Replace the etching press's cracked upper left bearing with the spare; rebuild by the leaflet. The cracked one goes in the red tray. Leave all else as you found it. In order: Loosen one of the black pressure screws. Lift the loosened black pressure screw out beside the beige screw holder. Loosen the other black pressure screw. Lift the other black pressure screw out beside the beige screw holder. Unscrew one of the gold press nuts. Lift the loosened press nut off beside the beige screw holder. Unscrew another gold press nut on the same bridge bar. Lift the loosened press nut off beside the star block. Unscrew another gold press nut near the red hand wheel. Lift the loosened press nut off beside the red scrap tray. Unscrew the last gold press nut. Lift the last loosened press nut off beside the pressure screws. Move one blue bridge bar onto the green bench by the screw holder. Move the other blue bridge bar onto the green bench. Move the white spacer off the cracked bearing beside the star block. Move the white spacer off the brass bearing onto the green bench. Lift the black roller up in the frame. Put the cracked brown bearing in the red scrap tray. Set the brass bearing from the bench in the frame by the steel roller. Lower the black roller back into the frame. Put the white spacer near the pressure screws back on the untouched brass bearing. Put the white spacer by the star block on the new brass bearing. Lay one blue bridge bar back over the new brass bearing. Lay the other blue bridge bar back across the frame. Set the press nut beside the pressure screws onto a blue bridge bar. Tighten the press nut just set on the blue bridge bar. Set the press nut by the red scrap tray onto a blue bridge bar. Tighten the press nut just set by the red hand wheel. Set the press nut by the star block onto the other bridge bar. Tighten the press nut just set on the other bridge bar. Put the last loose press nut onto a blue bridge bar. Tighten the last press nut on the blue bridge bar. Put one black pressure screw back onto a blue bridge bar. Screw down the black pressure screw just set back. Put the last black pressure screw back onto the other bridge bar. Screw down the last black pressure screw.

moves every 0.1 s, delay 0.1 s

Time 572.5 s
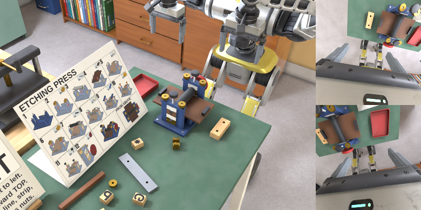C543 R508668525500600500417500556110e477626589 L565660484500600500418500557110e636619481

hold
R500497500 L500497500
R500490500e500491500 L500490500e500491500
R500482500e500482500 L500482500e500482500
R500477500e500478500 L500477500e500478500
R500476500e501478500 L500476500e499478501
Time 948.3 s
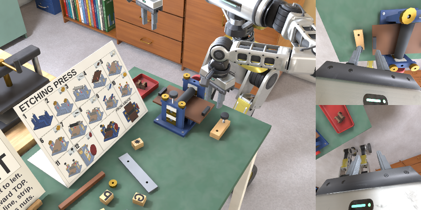C543 R490682569500600500434500575048e476628640 L552705473500600500431500573042e622644451

L519518500500484500500
L511514500501486500500
L505508500501492499500
hold
L500500500
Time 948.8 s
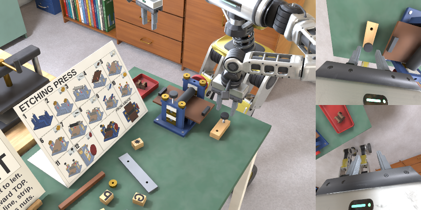C543 R490682569500600500434500575048e476628640 L560712473500600500417500556042e628647452

hold
L500502500
L500509500499500501500
L500517499
L500516499
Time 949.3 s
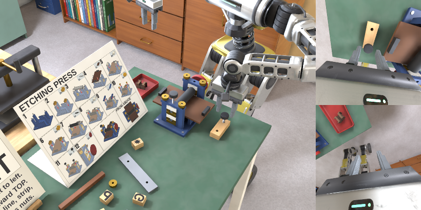C543 R490682569500600500434500575048e476628640 L560716473500600500417500556042e628648452

L500510500
L500505500
L500502500500500500460
L500501500500500500460
L500500500500500500466
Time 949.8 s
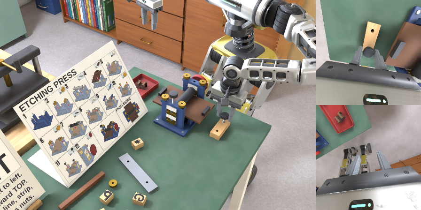C543 R490682569500600500434500575048e476628640 L560719473500600500417500556028e627649452

hold
L500499500
L500494500
L500489500
L500484500e500491501
L500480500500496500500
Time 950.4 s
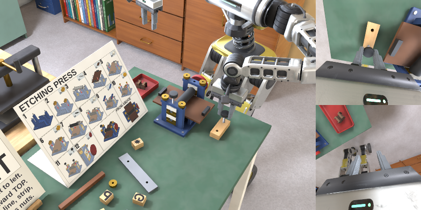C543 R490682569500600500434500575048e476628640 L560715473500600500417500556028e628647452

L498478502500477500500
L497478504500456500500
L494479507500446500500
L492479510500445500500e488489499
L489478512500445500500e484486499
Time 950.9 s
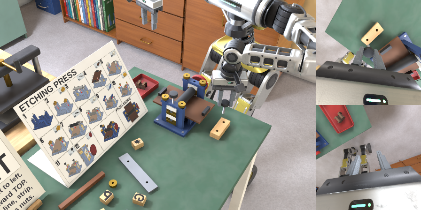C543 R490682569500600500434500575048e476628640 L557703475500600499401500483028e625643452

L487478514501444500500e480486500
L485479517501444500500e479486500
L484480518500444500500e477484501
L483481519500444500500
L483482520500444500500
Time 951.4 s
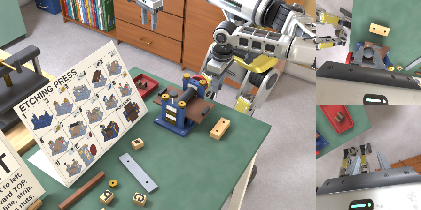C543 R490682569500600500434500575048e476628640 L549691485501600500465500406028e613635452

L483484520500444500500
L482486520500444500500e475482507
L482489520500444500500e477481508
L484491519500444500500e479482509
L485495517500444501500e481485509
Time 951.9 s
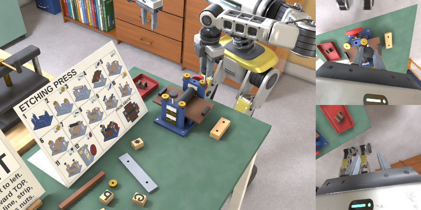C543 R490682569500600500434500575048e476628640 L540684496501600500564500423028e600625456

L486498515500444501500e483486509
L488502513500444500500e485488509
L490505511500444500500e487489509
L494510508501444500500e491491507
L496512504500448500500
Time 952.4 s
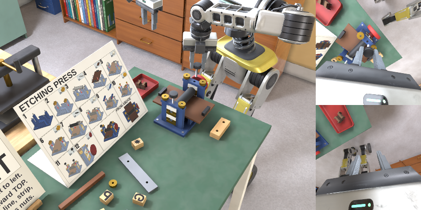C543 R490682569500600500434500575048e476628640 L534687502500600501596500527028e592619461

L498511502500468500500
L499508501
hold
L501501500500500500500
hold
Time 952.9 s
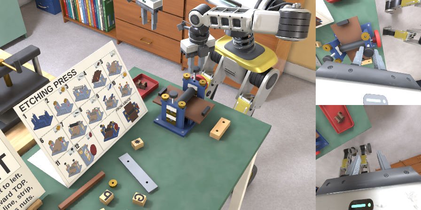C543 R490682569500600500434500575048e476628640 L534690503500600500590500544028e591618462

hold
L500502499
L500503499
L500504500
L500505500
L500506500
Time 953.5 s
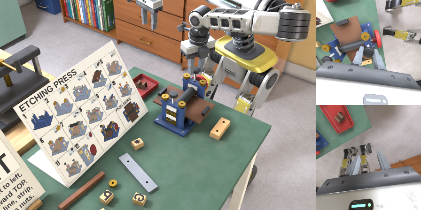C543 R490682569500600500434500575048e476628640 L534691503500600500590500544028e590619461

L500507500
hold
hold
L500501500500524500500
L500501500500548500500
